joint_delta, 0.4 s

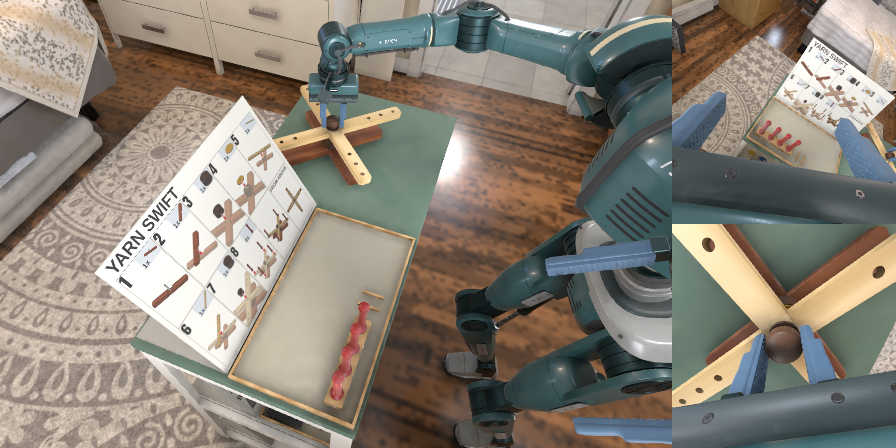R joints 73 49 -74 64 -101 88 -79, 555 -395 87, -1 0 -100, 100 5 -1, 32. L joints 40 90 21 141 -85 87 62, 335 298 463, 86 -9 -50, 1 -98 21, 110. Torso joints 445. Base. Camera 523 434 777, 1 -60 -80, -100 -5 2

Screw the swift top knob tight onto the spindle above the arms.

R492495515496490508999468 L500498500501499501500500
